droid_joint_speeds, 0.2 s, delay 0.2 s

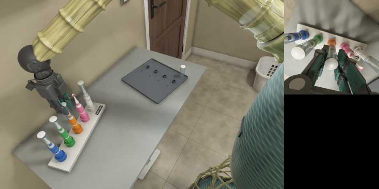R joints 123 -2 41 78 -39 -59 38, 814 126 196, 0 0 -100, 19 -98 0, 24. Torso joints 663. Base. Camera 290 367 724, 37 -59 -72, -88 -46 -7

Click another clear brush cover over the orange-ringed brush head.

[-0.05, -0.02, -0.03, -0.02, 0.00, 0.03, -0.01, 0.99, -0.001, 0.000, 0.000, 0.00]
